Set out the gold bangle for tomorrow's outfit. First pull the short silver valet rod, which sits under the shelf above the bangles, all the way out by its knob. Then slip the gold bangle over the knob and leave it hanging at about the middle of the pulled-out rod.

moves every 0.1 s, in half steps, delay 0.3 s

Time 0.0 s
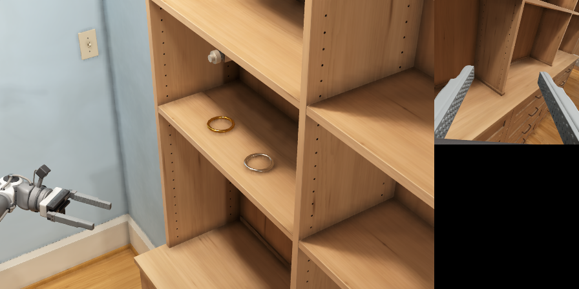C535 R425786580594507467468490406080e359769516

hold
R500498500
R500490500e500490500
R500478500e500478500
R500468500e500466500
R500458500e500460500
R500448500e498456500
R500446500e498454500
R500448500e500454500
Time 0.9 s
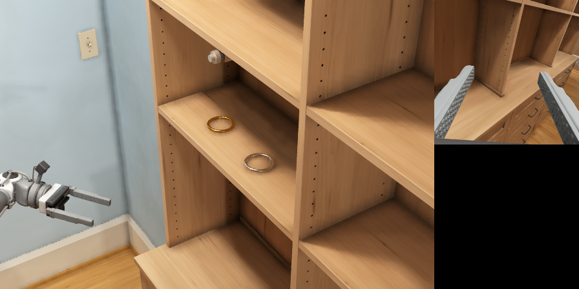C535 R425782580594507467468490406080e359765516

R500454500e500456500
R500454500e500456500
R500458500e500456500
R500456500e500456500
R500458500e500456500
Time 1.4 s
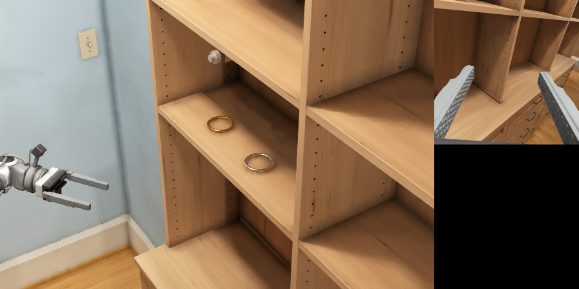C535 R425769580594507467468490406080e359754516

R500454500e500456500
R500458500e500456500
R500458500e502456500
R500458500e500456500
R500456500e500456500
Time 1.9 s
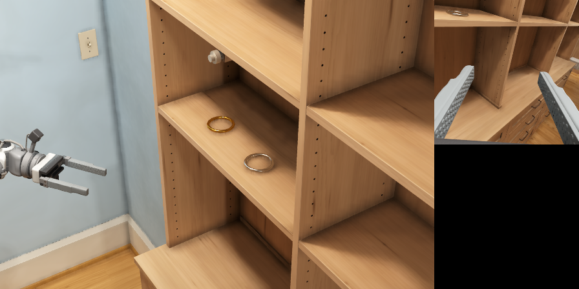C535 R425758580594507467468490406080e359743516

R500454500e500456500
R500456500e500456500
R500458500e500456500
R500458500e500456500
R500456500e500456500
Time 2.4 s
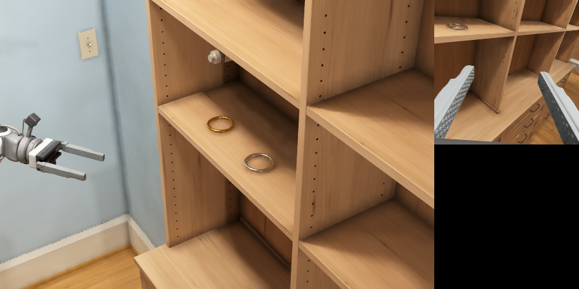C535 R425747580594507467468490406080e359732516

R500456500e500456500
R500458500e500456500
R500464500e502456500
R500472500e501458502
R500484500e501474502
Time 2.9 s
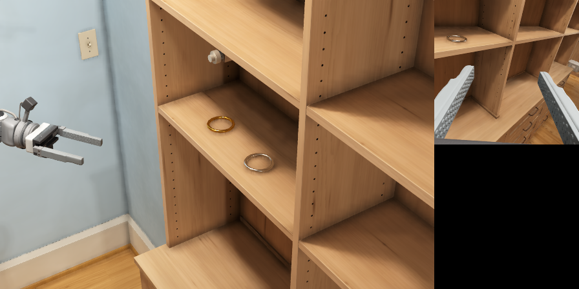C535 R425736580594507467468490406080e359721516

hold
hold
hold
hold
hold
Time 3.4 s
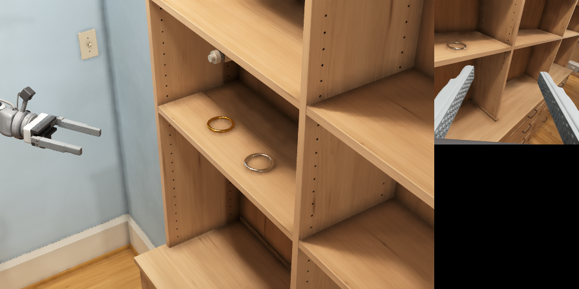C535 R425731580594507467468489406080e359713516

R518484501502492500500
R539470502502482499500
R558454498503474497500
R570444501503466497500
R576438503505464497500
R576438503505462497500
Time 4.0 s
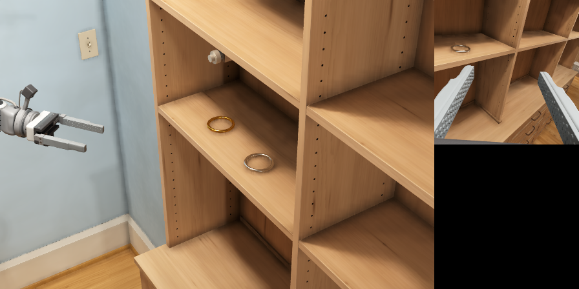C535 R427729580595507470471490405080e356714513

R574438502505462497500
R576438503505462497500
R576436503505462497500
R576438503505462497500
R572438502505462497500
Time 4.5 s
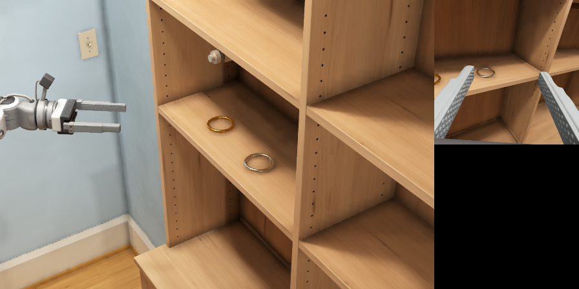C535 R446714580600506501501494400080e348717502

R572438502505462497500
R574436502505462497500
R572438502505464495500
R558450500503470495500
R541462500503478497500
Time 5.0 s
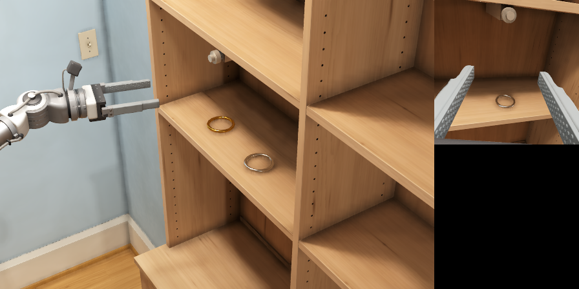C535 R463700581596504529529498404080e351717497

R520480501
R508492502
hold
hold
hold
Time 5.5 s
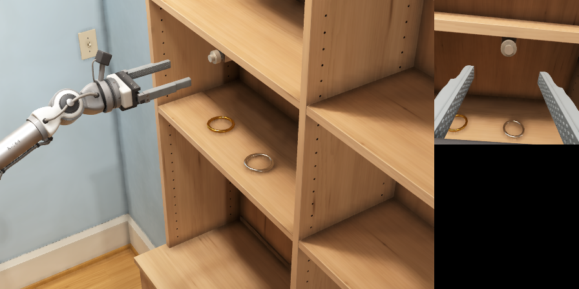C535 R477687581585500552552500415080e364716493

R520496511500498500488
R542492523500498500467
R567490538
R576488542500500500480
R568488540
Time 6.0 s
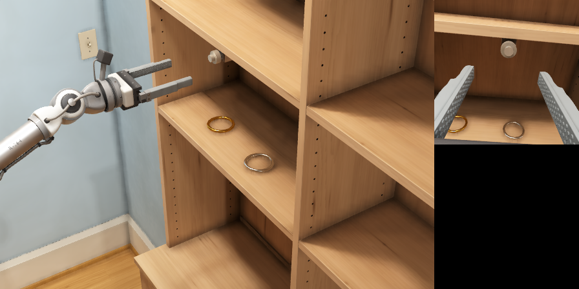C535 R478687582585500553553500415078e365716494

R554492532500500500497
R536496521
R525498515e516498525
Re510500511
R506500501
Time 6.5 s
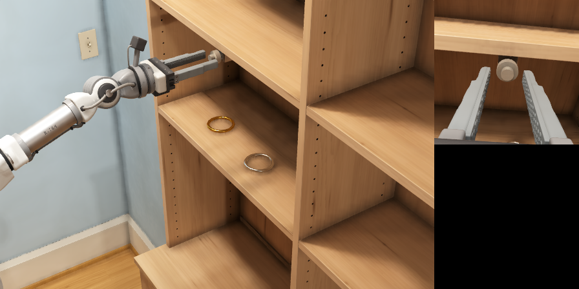C535 R494685591585501553553500415040e376714508

hold
R500498500500500498483
hold
R500500500
hold
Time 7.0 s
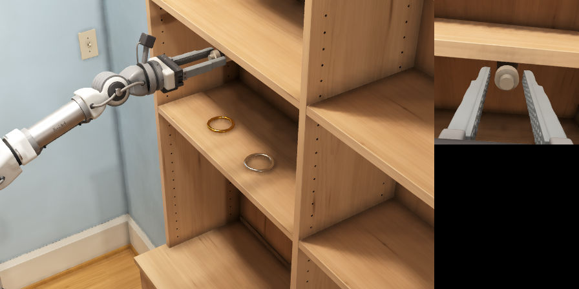C535 R498684593585501553553500415040e379713512

R496502499
R478502488e493502469
R457502473500500502490e483504444
R431502456e466508421
R411502444e451514407
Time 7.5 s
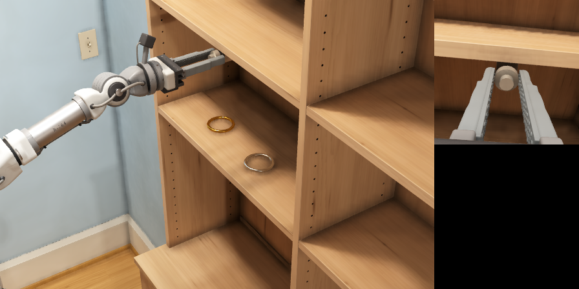C535 R498684593585500553553500415029e379713512

R400502438e444522403
R398500437e445528408
R400500439e448532411
R406500441e453534418
R422500451e463532435
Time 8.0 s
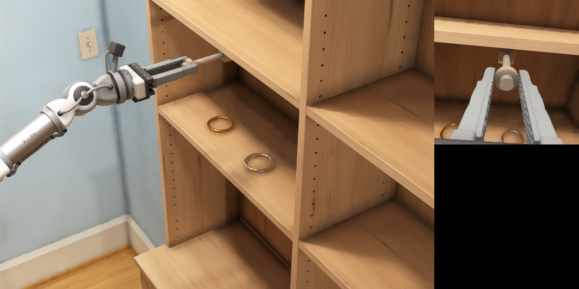C535 R481684582585500553553500415029e369716494

R441500464e475526450
R461500476e486520466
R471500482e490514475
R482500489e496510484
Re498504491
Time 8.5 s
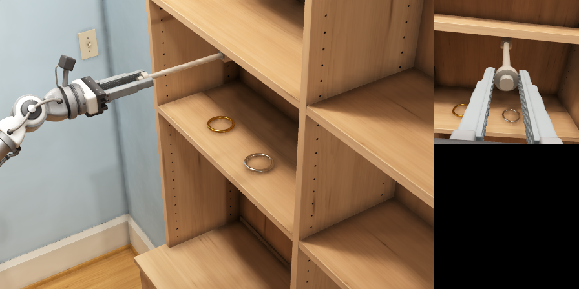C535 R460684570585500552552500415029e358723477

hold
hold
hold
R495500497500500500518
hold
hold
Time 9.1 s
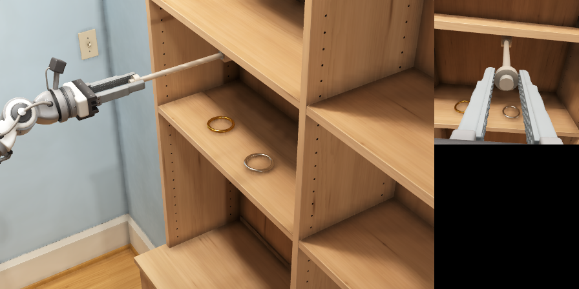C535 R457684568585501553553500415029e357724474

hold
R501514502
R500538500499498504500
R499566506496500507500
R497590514493502511500
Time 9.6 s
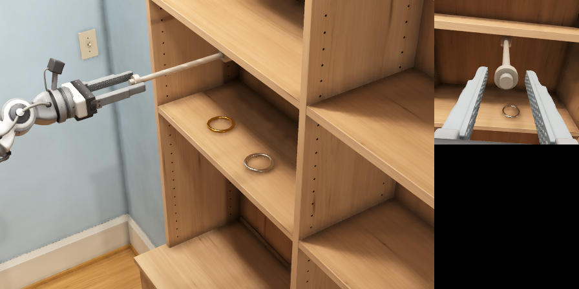C535 R457684567585501553553500415047e357725474

R491602529490502514497
R488606538492502516500
R493606546492504516500
R497602553490504516500
R503596563490504516496
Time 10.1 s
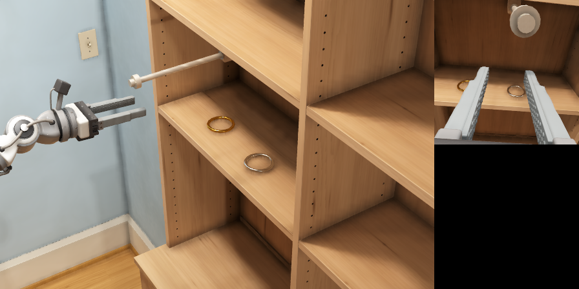C535 R455704571585510552552500415044e352726474

R513586569492502516500
R523574578492502516500
R534564585489502518500
R542556587489502520496
R547548590489502520500
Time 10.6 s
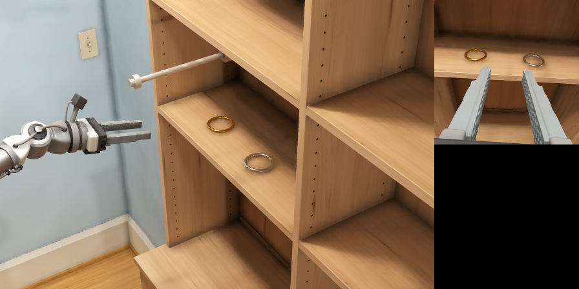C535 R456727586584525548549500413040e351721485

R549540591489502520500
R551534591491502518500
R554530590492502516497
R554530590492502515500
R554530590492502516500
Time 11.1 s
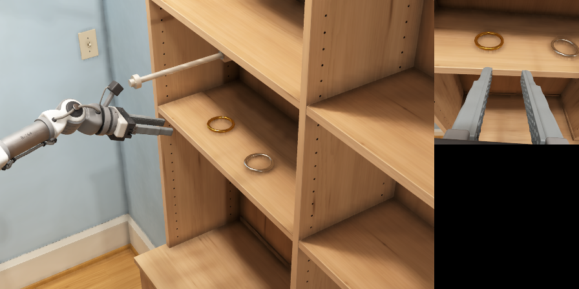C535 R467740608579543543547500412036e366713508

R554530590492502516500
R549528583492500515500
R539522566495500511500
R525514541496500507497
R512506519
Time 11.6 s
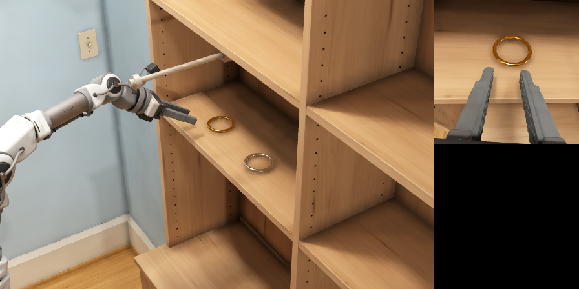C535 R480747630573558537546500411033e381715536

hold
hold
hold
hold
hold
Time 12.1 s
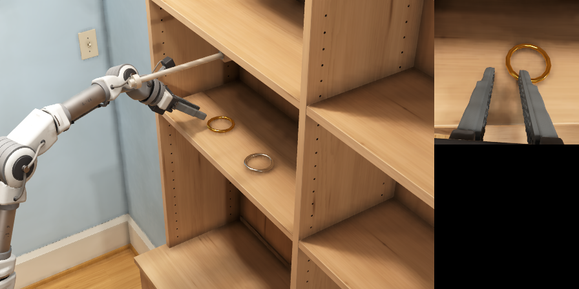C535 R485750638570562536546500411030e389720548

R515502508499500506500
R529506516495500511500
R542516521492502515500
R542520521492500515497
R533522517495500511500
R520522509
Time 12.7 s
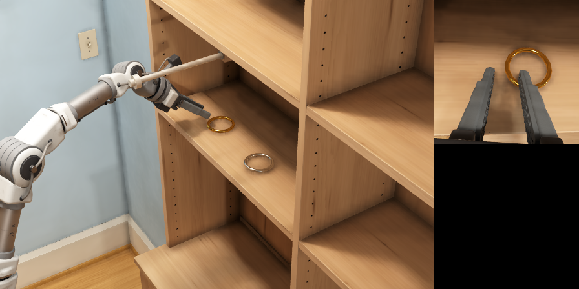C535 R488751640567566534545500411030e392722551

R509518504500500500500
R503512503
hold
R502504500
hold
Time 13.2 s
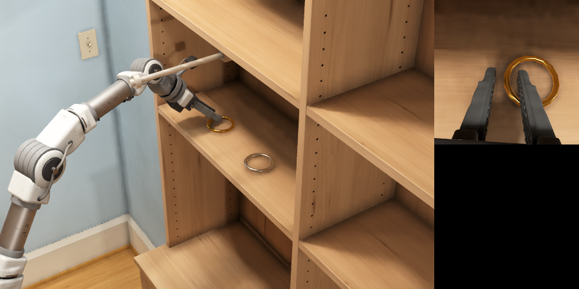C535 R494755643563571532545500411027e401729558

R500500500500500500474
hold
hold
hold
R498494500
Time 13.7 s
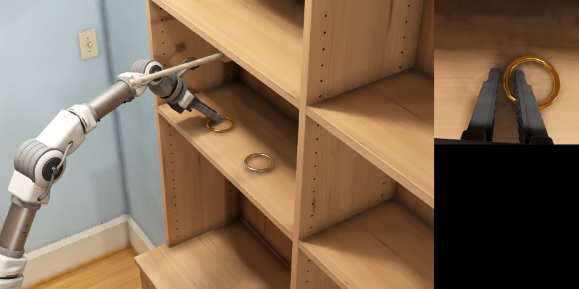C535 R495756643563571532545500411011e401729559

R497482497
R482470491501500496500
R460464479505500489500
R445466472508500485500
R445474472508500485500
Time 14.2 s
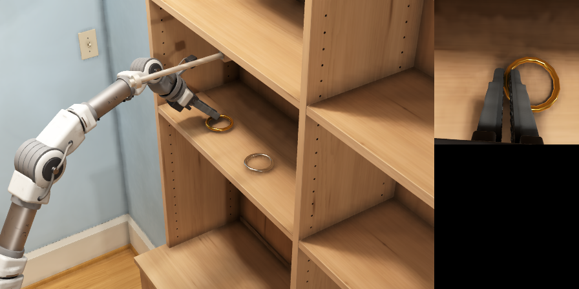C535 R494754643563571532545500411007e401729559

R466488481505500489500
R484496492
hold
hold
hold
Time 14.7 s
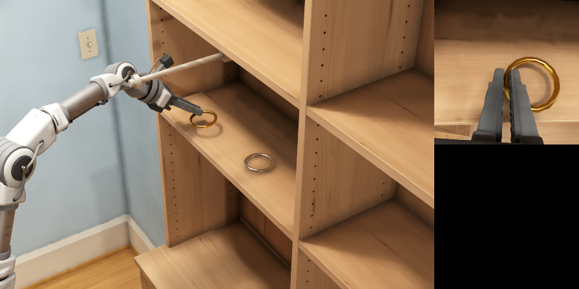C535 R484748637570562536546500411007e388720547

R484492482505500495500
R467482461511502490500
R448470437518502484500
R438466427521502483500
R433464421521500481500
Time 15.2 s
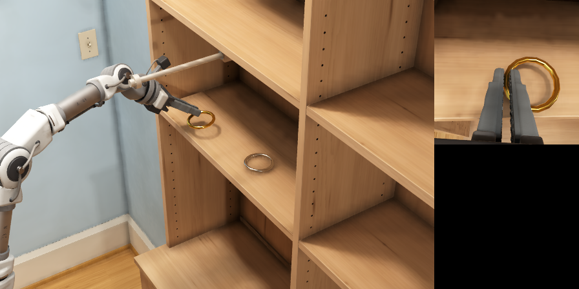C535 R482747635571560537545501411007e386719545

R430462416521500481500
R430462416521502481500
R432462417524502479500e445510383
R432462419524502479500e446520389
R432458419524502479500
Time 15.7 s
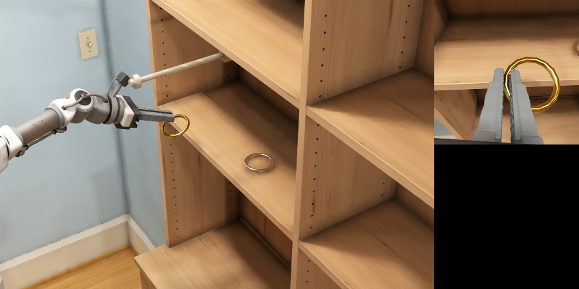C535 R466739616580540546546510412007e371713518

R436454418524504479500
R440448419527502476500
R445442422527502474500
R452440430529504476500e453540432
R464438439529508476500
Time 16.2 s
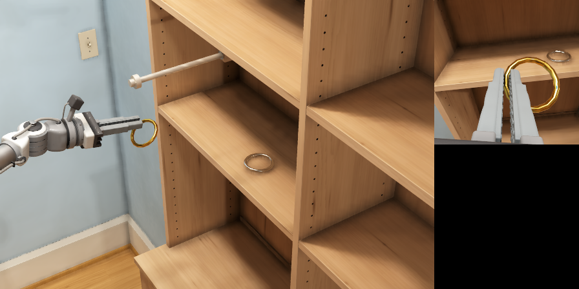C535 R449728596586514550547520414007e356718491

R473436446529510476500
R481432452528512478500
R488428458528514478500
R498428467528514478500
R503426472529514476500
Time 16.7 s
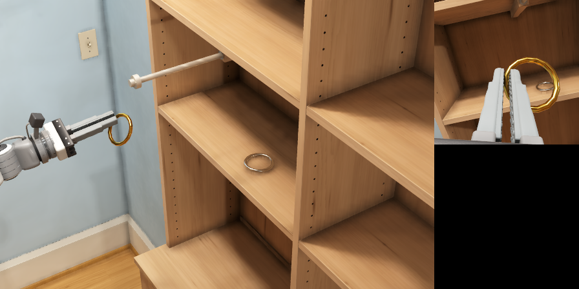C535 R439713579588484545548531418007e345727475

R506424475529512476500
R508424475529512476500
R510424476529512476500
R508426477528514478500
R507438481523512481500e521480530
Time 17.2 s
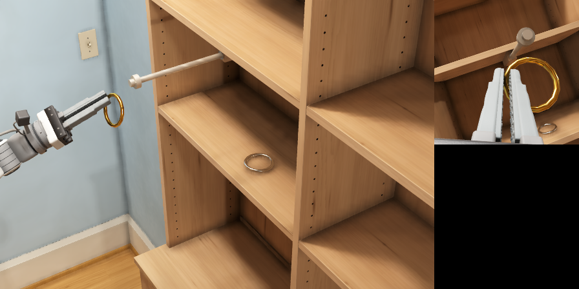C535 R439694571586458528546542421007e344726477

R503456486516508486500
R502476492508504492500
R501490496
hold
hold
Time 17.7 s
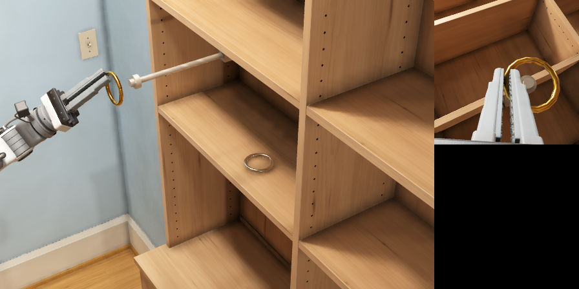C535 R441679567580441511546549426007e348721485

hold
R513500507
R527498515
R546498524
R552498530
R554500532
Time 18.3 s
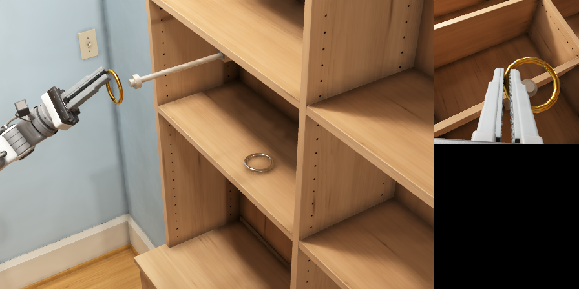C535 R441679567580441510546550426007e349721486

R555502535
R561506536
R570510541
R576514542
R575516540
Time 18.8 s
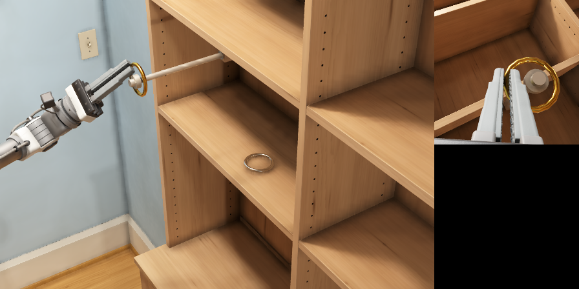C535 R453679573580441510546550426007e356716496

R556516531
R534516519
R516514510
R509510504
R505506503
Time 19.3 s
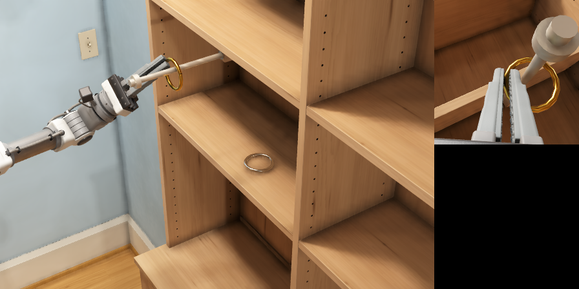C535 R471682583580441510546550426007e366713511

hold
hold
R498500500
hold
R500500500500500500515
